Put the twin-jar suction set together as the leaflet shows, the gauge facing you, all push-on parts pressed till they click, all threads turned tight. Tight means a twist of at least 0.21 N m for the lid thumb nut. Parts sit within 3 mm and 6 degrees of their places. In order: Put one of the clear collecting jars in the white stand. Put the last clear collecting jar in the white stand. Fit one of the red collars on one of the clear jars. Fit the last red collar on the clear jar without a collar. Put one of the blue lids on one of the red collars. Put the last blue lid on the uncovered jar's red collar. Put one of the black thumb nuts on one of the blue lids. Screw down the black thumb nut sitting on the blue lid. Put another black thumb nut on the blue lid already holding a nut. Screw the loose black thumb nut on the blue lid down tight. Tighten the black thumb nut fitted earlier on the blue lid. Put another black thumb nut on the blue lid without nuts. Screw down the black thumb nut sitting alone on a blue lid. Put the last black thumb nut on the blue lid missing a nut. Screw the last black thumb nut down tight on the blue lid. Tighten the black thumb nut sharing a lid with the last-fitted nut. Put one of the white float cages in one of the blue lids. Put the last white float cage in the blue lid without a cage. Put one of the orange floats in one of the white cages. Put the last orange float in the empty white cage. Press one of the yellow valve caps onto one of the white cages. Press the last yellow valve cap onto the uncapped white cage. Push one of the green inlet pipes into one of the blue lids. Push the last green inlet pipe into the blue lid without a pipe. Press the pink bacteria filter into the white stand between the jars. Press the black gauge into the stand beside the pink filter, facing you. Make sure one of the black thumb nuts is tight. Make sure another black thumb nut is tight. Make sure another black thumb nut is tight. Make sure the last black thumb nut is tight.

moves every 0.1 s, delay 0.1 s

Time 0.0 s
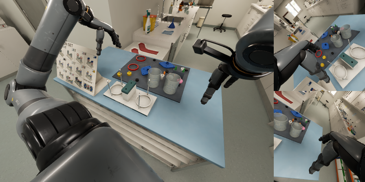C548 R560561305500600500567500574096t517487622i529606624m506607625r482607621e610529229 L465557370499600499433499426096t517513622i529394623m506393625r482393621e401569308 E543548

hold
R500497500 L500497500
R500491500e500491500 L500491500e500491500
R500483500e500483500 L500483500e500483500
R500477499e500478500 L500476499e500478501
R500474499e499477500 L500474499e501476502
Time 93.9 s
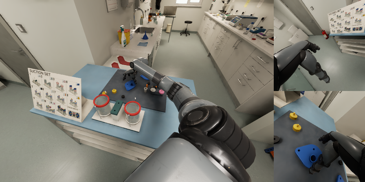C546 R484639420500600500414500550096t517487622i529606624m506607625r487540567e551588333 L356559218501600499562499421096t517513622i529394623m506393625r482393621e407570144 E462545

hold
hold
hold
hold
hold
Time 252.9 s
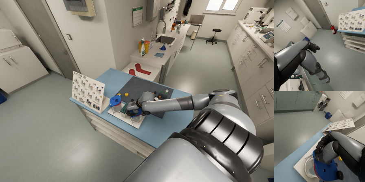C546 R490666350501600499405501532018t515528623i525564624m506563624r487540563e589581314 L355558218501600499562499421096t517513622i529394623m506393625r482393621e406570144 E462545

R499500499501551500500t505516496m500493498r500500497
R499500499501553500500
R499500499501553500500r500500497
R499500500501553499500
R499500500500553499500
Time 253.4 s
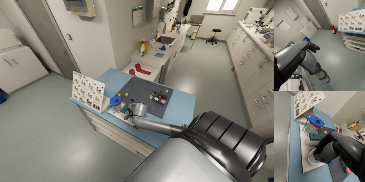C546 R491666351500600500471500596018t516529623i525565625m506563625r487541559e581612287 L355558218501600499562499421096t517513622i529394623m506393625r482393621e407570145 E462545

R499500500500553499500r500501498e443527484
R499500500501553499500
R499500500500552499500e441513498
R499500500500541499500m500494497r500502499
R498500500500520499500e478502504
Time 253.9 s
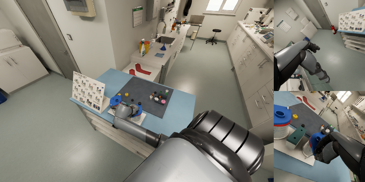C546 R491666351499600500562500578018t516529623i525565625m506562625r487542557e551626279 L355559218500600499562499421096t517513622i529394623m506393625r482393621e407570145 E462545

hold
hold
hold
R499499500500498499500t502508498i500495499m500497499
R499499501499493500500t499500500i500499500m500500501
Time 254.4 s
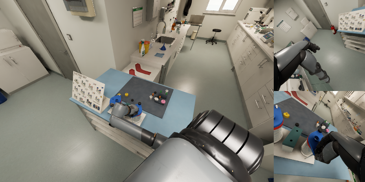C546 R491666351500600500569500572018t516529623i525565625m506563625r486543556e545627280 L355558218500600499562499421096t517513622i529394623m506393625r482393621e407570144 E462545

R500500501499475500500t500499500i500501500m500501500
R500500500500457500500t500499500i500502500m500502500
R500500499500449500500t501499500i500502500m500502499e559483509
R500500499499448500500t500498500i500503500m500503500
R500501500499448501500t500494500i500504500m500507500r500498504
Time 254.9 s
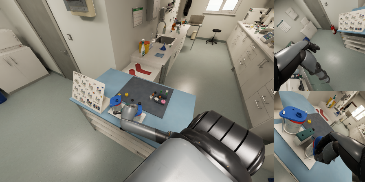C546 R491666351501600500511500599024t516526624i525567625m506566625r486543556e563623282 L355558218501600499562499421096t517513622i529394623m506393625r482393621e407570145 E462545

R500501500499448501500t500494500m500506500r500499505e551463523
R500500500499447501500t501498500m500503500r500499505
R501499500499448501500r500499506
R501499500499449501500r500499505
R501499500499450501500r500499504
